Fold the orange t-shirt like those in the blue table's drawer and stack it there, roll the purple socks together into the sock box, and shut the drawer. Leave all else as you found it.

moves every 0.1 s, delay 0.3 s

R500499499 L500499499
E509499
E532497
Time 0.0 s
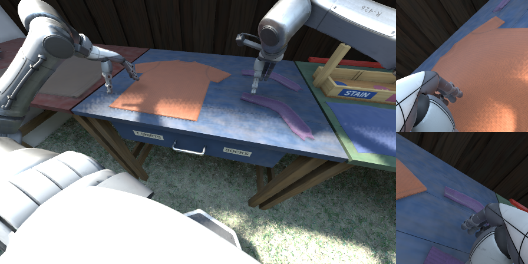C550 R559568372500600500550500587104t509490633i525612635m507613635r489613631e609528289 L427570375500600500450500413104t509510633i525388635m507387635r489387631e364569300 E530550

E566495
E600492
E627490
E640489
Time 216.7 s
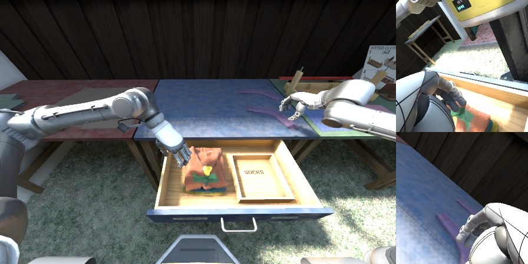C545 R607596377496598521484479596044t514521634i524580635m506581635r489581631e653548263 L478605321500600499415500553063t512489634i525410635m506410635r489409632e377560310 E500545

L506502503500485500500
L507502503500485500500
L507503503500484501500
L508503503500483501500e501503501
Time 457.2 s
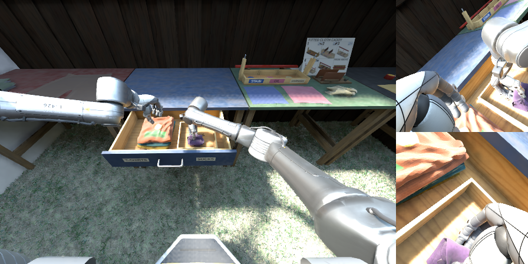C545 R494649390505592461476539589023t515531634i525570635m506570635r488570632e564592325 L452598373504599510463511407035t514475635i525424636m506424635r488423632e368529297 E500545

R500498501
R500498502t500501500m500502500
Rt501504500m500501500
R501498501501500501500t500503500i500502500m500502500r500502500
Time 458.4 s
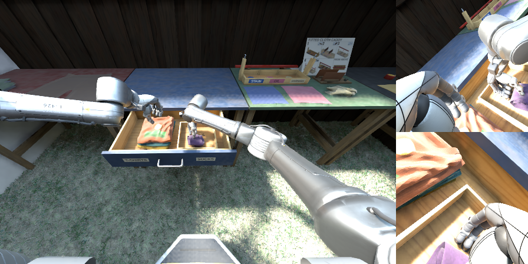C545 R494647392504593463476537590043t514521634i525580635m507580635r488581632e563590327 L452598373504599510463511408035t514475635i525424636m506424635r488423632e368529297 E500545

R509469489504500501500
R516461483505499502500
R522456479506498502500
R523457478505497501500
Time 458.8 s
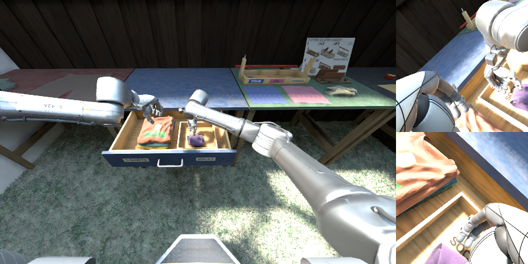C545 R494638392503594467476533591043t514521634i525580635m507580635r488581632e567588327 L452598373504599510463511408035t514475635i525424636m506424635r488423632e368529297 E500545

R525464478505497501500
R529469478506497502500
R532473478507497503500
R532473478507497503500e540495486
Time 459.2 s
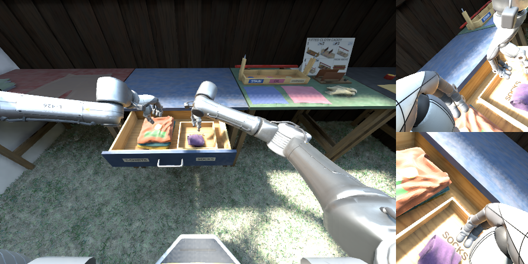C545 R501622384501597476473524593043t514521634i525580635m507580635r488581632e581586326 L452598373504599510463511408035t514475635i525424636m506424635r488423632e368529297 E500545

R532474478506497502500
R532475477506497502500
R534480475506498501500
R536486473506500500500
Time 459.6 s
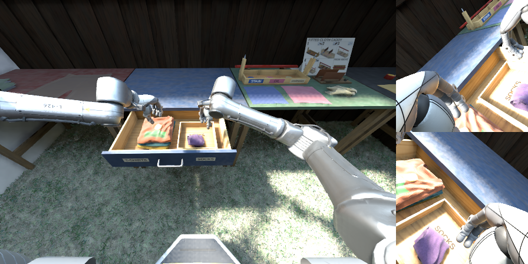C545 R512611377499599485469514594043t514521634i525580635m507580635r488581632e598585321 L452598373504599510463511408035t514475635i525424636m506424635r488423632e368529297 E500545

R537489472507500500500
R537490472507500500500
R537490471506500500500
R535491473506500500500
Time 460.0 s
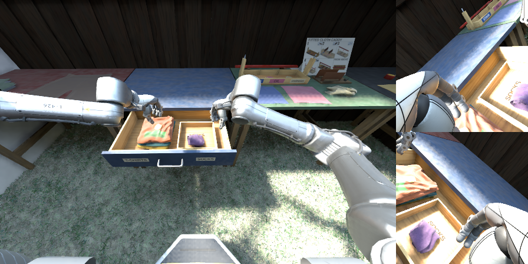C545 R527601367497600497466502594043t514521634i525580635m507580635r488581632e614583312 L452598373504599510463511408035t514475635i525424636m506424635r488423632e368529297 E500545

R522495483
R509498493
hold
hold
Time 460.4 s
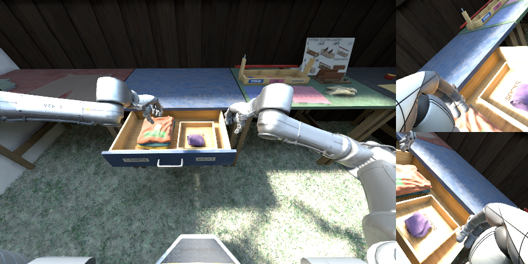C545 R541597356496600508466492594043t514521634i525580635m507580635r488581632e629582299 L452598373504599510463511408035t514475635i525424636m506424635r488423632e368529297 E500545

L508508491503497499500
L517516483506495499500
L522521480507494498500
L521520481507494498500i500499500m500499500
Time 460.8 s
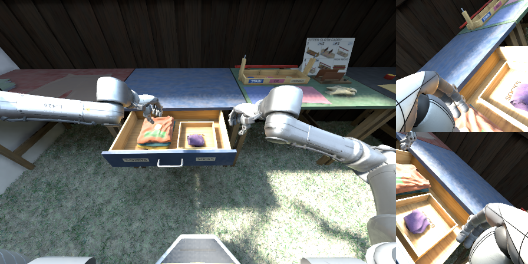C545 R543597355497600508466491594043t514521634i525580635m507580635r488581632e631582296 L452598374504599510464510407035t514475635i525424636m506424635r488423632e368529297 E500545

L519518479507494498500t500501500r500499500
L516515476507495498500
L515514475507495498500
L514514475507495498500e509529510
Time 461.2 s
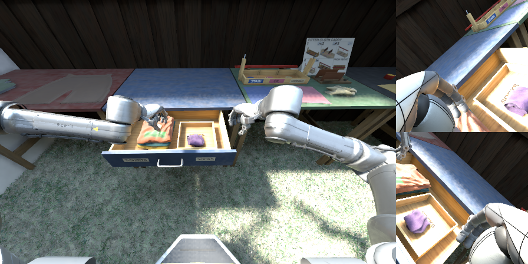C545 R543597355497600508466492594043t514521634i525580635m507580635r488581632e631582297 L458605368505598517470518406035t514475635i525424636m506424635r488423632e369540301 E500545

L514515476507495499500e512530512
L514514476507496499500e514533511
L510512475507496499500e512531508
L506509476507497499500
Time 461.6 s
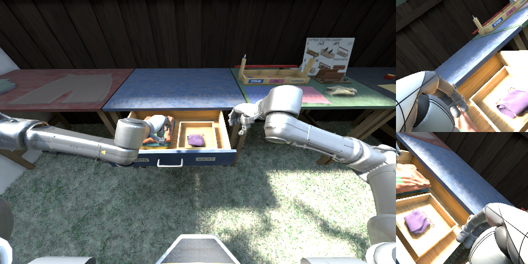C545 R543597355497600508466492594043t514521634i525580635m506580635r488581632e631582297 L466611358506595529479530407037t514476635i525423636m506423635r488422632e371552305 E500545

L503507479506497499500
L504505483504498499500e504533495
L506505485504500499500e502564476
L503506485504499500500e502592455
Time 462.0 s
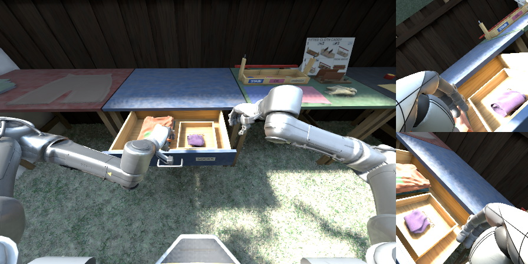C545 R543597355497600508466492594043t514521634i525580635m507580635r488581632e631582296 L469616350506592538485539409037t514476635i525423636m506423635r488422632e375565308 E500545

L498508481506497500500e508591447
L497509478508495500500e510564458
L499510479509496499500e508536473
L499512481508497500500
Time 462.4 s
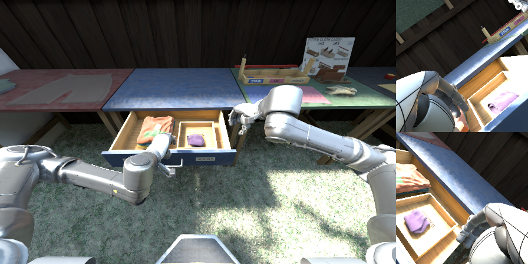C545 R543597355497600508466492594043t514521634i525580635m507580635r488581632e631582296 L471618342507589544487545412037t514476635i525423636m506423635r488422632e377589299 E500545

L498513482508497500500
L497512482508497499500
L497512482508497499500
L498513485508497500500
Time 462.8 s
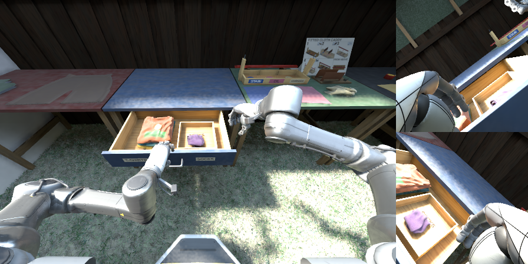C545 R543597355497600508466492594043t514521634i525580635m506580635r488581632e631582297 L470622335505584554493554416037t514476635i525423636m506423635r488422632e379608285 E500545

L498516490508497500500e501508488
L498519494508498500500e499505490
L497521497508499500500e498504490
L498521497508499500500e500505491
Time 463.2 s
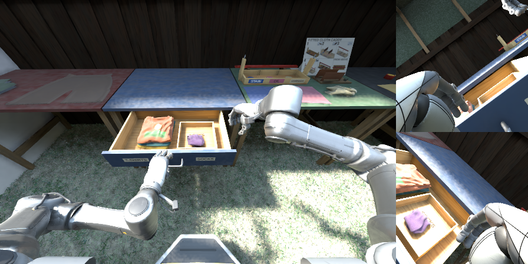C545 R543597355497600508466492594043t514521634i525580635m506580635r488581632e631582297 L469627328503577564497564423037t514476635i525423636m506423635r488422632e380615277 E500545

L497520497508499500500e501505491
L498517497507499500500e502505493
Le501503497
L500502499
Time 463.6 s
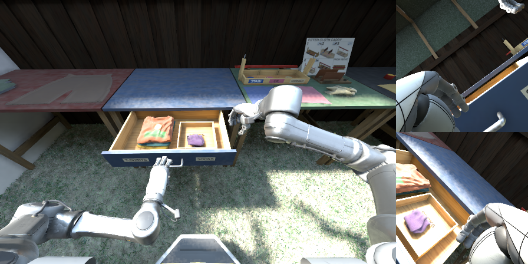C545 R543597355497600508466492594043t514521634i525580635m506580635r488581632e631582297 L468635327501569573499573431037t514476635i525423636m506423635r488422632e380618273 E500545

hold
hold
hold
hold
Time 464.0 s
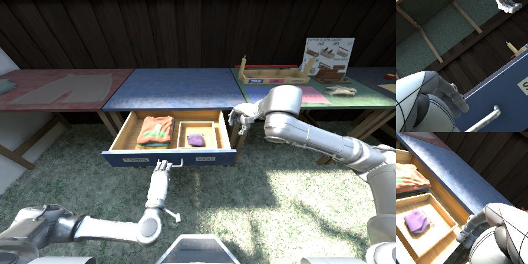C545 R543597355497600508466492594043t514521634i525580635m506580635r488581632e631582297 L468639327500564577499577436037t514476635i525423636m506423635r488422632e381619271 E500545

L499500500
hold
hold
L500499500
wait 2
L500503504
L500508510
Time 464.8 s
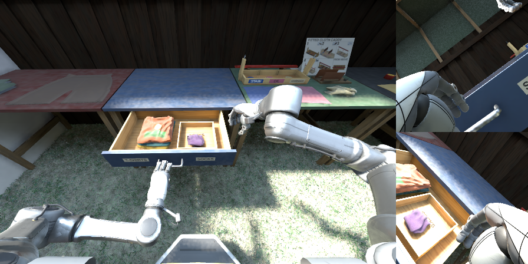C545 R543597355497600508466492594043t514521634i525580635m507580635r488581632e631582297 L467640327500564577499577436037t514476635i525423636m506423635r488422632e380619271 E500545

L500512514
L500512514
L500510512e503499507
L499508510e502498507
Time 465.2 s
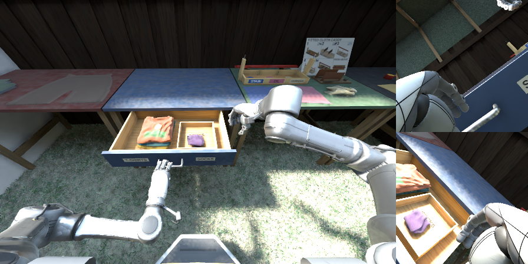C545 R543597355497600508466492594043t514521634i525580635m506580635r488581632e631582297 L468641329500564577499577436037t514476635i525423636m506423635r488422632e381619271 E500545

L500507508e502499506
L500507508e502500504
L500504505e502500503
Le501499501
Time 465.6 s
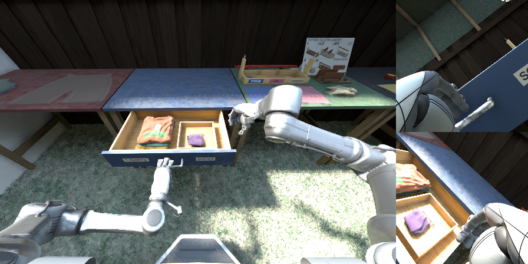C545 R543597355497600508466492594043t514521634i525580635m507580635r488581632e631582297 L468646335500564577499577436037t514476635i525423636m506423635r488422632e382618274 E500545

hold
Lt500497500i500502500m500501500r500502500
Lt501494500i500505500m500505500r500505500
Lt501494500i500506500r500505500
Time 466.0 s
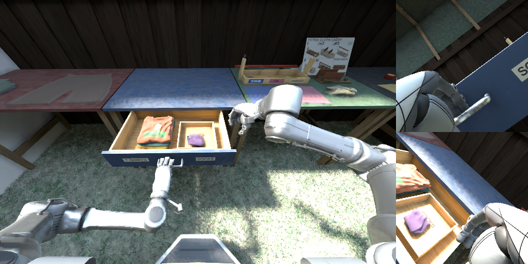C545 R543597355497600508466492594043t514521634i525580635m507580635r488581632e631582297 L468648337500564577499577436037t514476635i525423636m506423635r488422632e382618275 E500545

Lt501494500i500506500m500505500r500506500
Lt501495500i500506500m500505500r500506500
Lt501495500i500506500m500505500r500506500
Lt501495500i500506500m500505500r500506500
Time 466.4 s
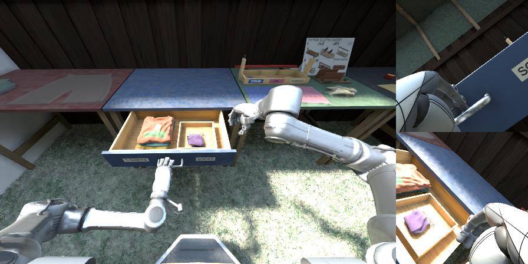C545 R543597355497600508466492594043t514521634i525580635m507580635r488581632e631582297 L468648337500564577499577436028t515471635i525427636m506426635r488426632e382618274 E500545

Lt501495500i500506500m500505500r500506500
Lt501495500i500501500m500505500r500503500
Lm500505500r500500499
Lt500496498i499505498m500501499r500503499
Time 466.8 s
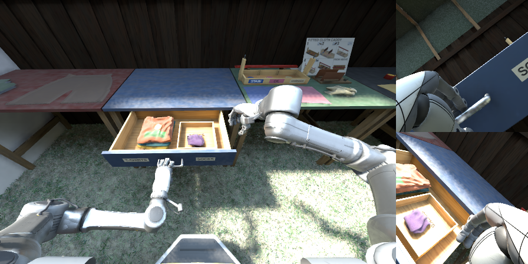C545 R543597355497600508466492594043t514521634i525580635m506580635r488581632e631582297 L468648337500564577499577436017t516466635i525433636m506431635r488432632e382618274 E500545

Lt501490496i498510497m500502498
Lt501484494i498513496m500503498r501503499
Lt501483493i498514495m500505498r501504498
Lt501481491i498516493m500506497r500505498
